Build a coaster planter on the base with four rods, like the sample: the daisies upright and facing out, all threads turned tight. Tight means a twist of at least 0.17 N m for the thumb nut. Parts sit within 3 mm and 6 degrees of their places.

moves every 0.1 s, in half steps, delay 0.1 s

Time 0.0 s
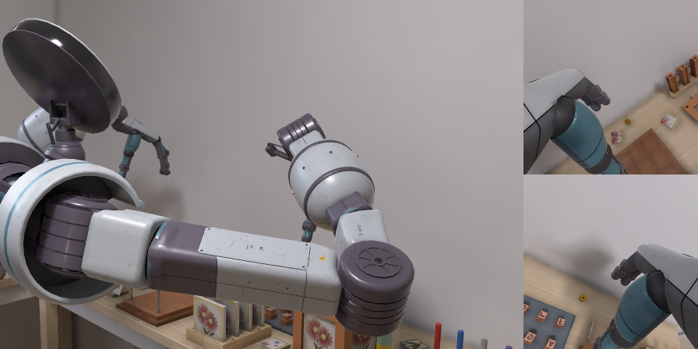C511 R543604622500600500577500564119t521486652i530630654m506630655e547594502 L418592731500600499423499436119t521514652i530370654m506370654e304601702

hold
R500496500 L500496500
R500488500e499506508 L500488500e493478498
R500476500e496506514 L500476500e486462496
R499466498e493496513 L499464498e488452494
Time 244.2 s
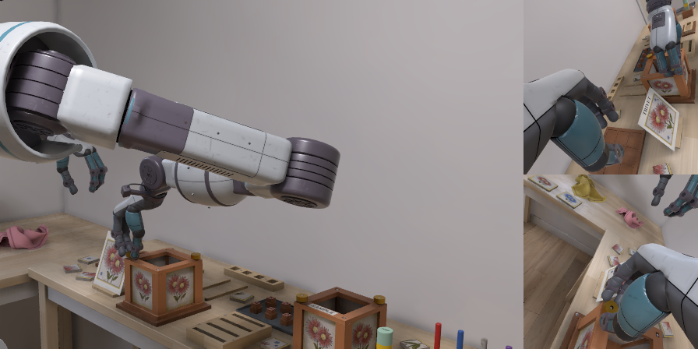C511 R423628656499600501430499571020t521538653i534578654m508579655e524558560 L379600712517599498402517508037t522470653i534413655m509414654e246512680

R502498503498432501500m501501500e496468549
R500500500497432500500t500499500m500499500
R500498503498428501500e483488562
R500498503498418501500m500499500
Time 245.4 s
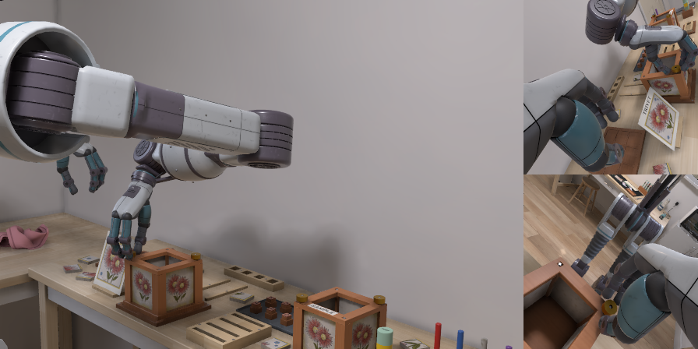C511 R423628657497600498462498407027t521534653i534581654m509582654e503549607 L379600713517599498402517508037t522470653i534413655m509414654e246512680

R499502498499470496500
R502500499
R502500499499500498500
Rm500499500
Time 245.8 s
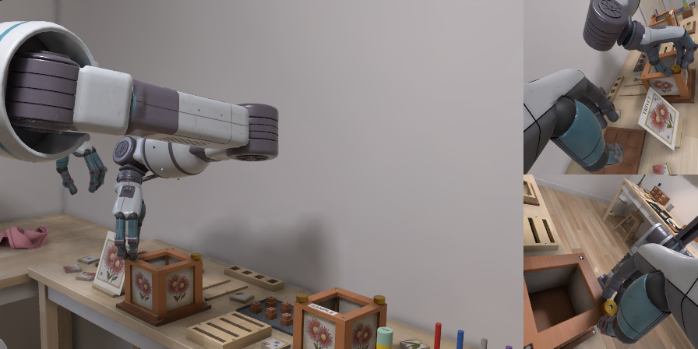C511 R423628657499600497494497400027t521534653i534581654m509582654e498547614 L378600713517599498402517508037t522470653i534413655m509414654e246512680

Rt500503500i500496500m500496500
R500500503t500507500i500493500m500495500
Rt500509500i500496500m500495500
R503500500500502500500t500503500i500496500m501500500
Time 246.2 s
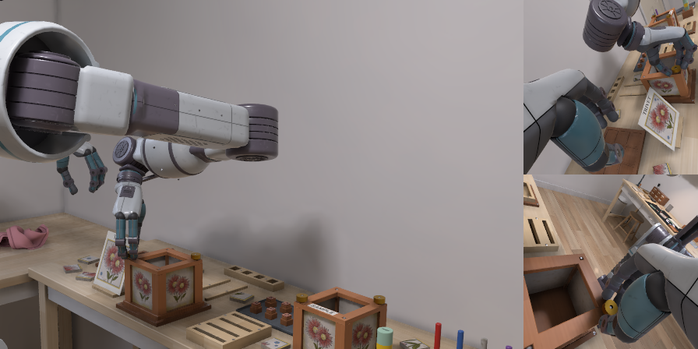C511 R423628657500600497493497400021t521537653i534578654m509579654e498547614 L379600713517599498402517508037t522470653i534413655m509414654e246512680

R503500500500520500500t500498500i500499500m500499500e511498489
R502500499500546500500t501509497i499494498m499494497
R502500499502574499500t503523492i498488496m499487495
R503502498503596500500t504533487i497483494m499482492e556516423
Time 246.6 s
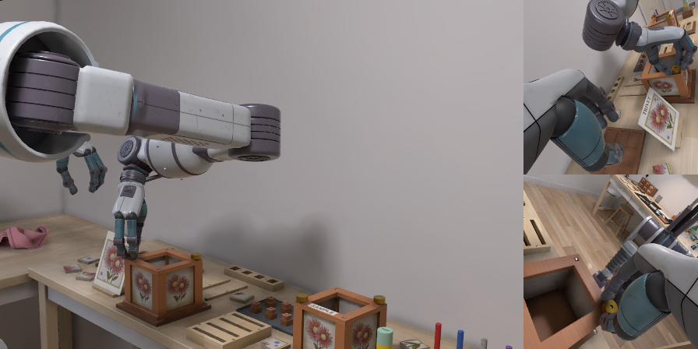C511 R423627657500600497478497403017t521540653i534576654m509578655e500548611 L378600713517599498402517508037t522470653i534413655m509414654e246512680

R505500496501606502500m499485493
R505500496501610502500i497484494e564508396
R503500498501610502500
R502500496502608503500e556498390
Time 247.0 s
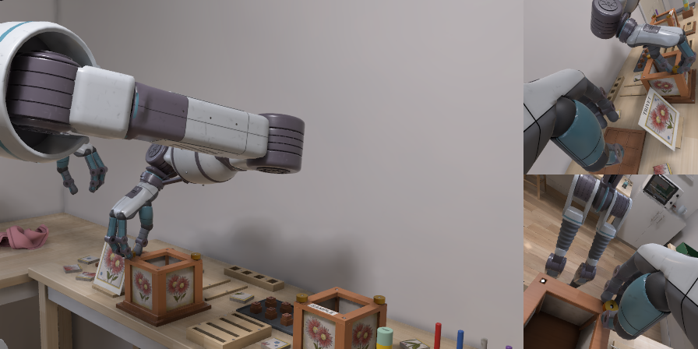C511 R423628656500600498418499443011t520543652i534574654m508576653e512551594 L379600713517599498402517508037t522470653i534413655m509414654e246512680

R500500497502598503500m500485494
R500498497502588503500e538474422
R500500497501580502500
R500500497503574500500
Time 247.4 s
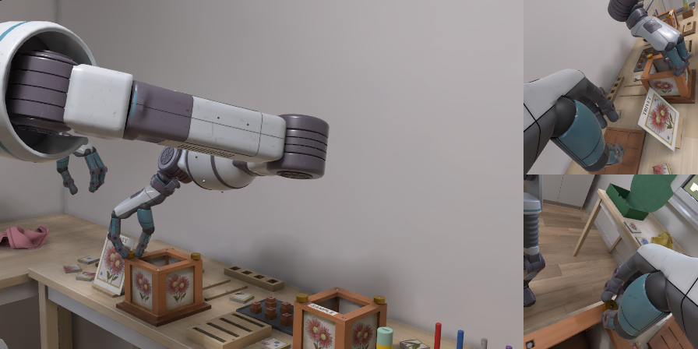C511 R423628656499600499401499512011t520543652i534574654m509576654e521548575 L379600712517599498402517508037t522470653i534413655m509414654e246512680

R499500496503570500500t505528489i497485495m499486494e514520440
R498500497503568500500t505527490i497486495e504564433
R499500498501568502500t505526490m499487495e493584437
R499500498503568500500i497487495m500488495
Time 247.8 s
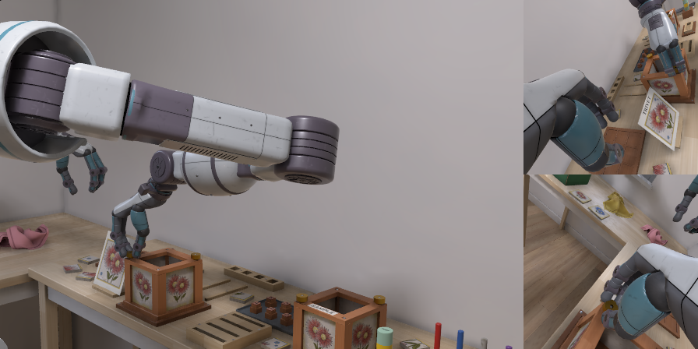C511 R423628655499600500420499560011t520543652i534574654m508576654e524552563 L378600713517599498402517508037t522470653i534413655m509414654e246512680

R499500498502568499500t504525491
R499500498502550499500
hold
R500500500t504524491
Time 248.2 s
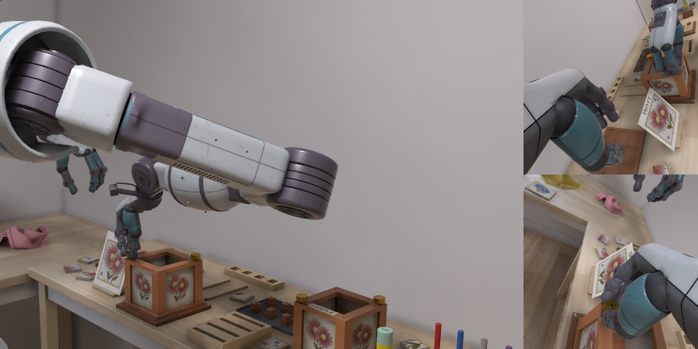C511 R423628655499600500452499588012t521543652i534574654m508576654e522564556 L379600713517599498402517508037t522470653i534413655m509414654e246512680

R500500500502500499500i498487495m500489495
hold
hold
Rt504522492i497489496
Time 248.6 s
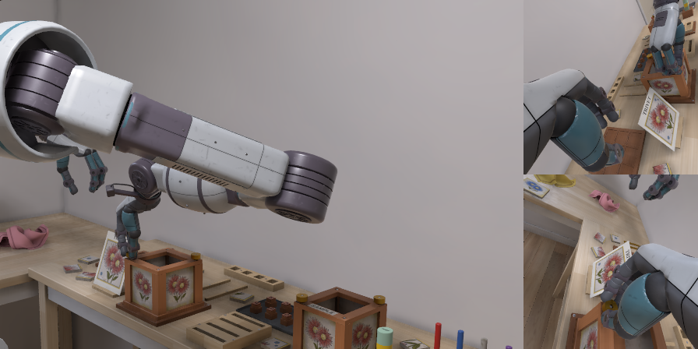C511 R423628655499600501456498590012t521543652i535574654m509576654e522565556 L379600713517599498402517508037t522470653i534413655m509414654e246512680

R500500503500498500500t502510497i498495498m500495498
R500500503500496500500t499500500i500501500m499500500
R500500503500494500500t499500500m500501500
R501500502500486500500t500500499i500501500m500501500
R500500500500476500500i500501500m500502500
